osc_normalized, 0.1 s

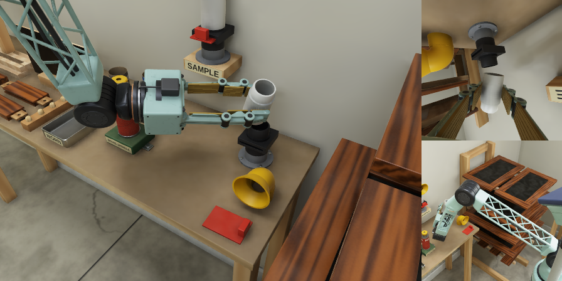R 1001 -18 995, 62 -78 -8, 76 57 33, 55. Camera 432 -264 1409, 64 41 -65, 54 -84 0

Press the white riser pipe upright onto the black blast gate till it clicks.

[0.018, -0.008, -0.014, -0.108, 0.073, 0.045, 0.48]
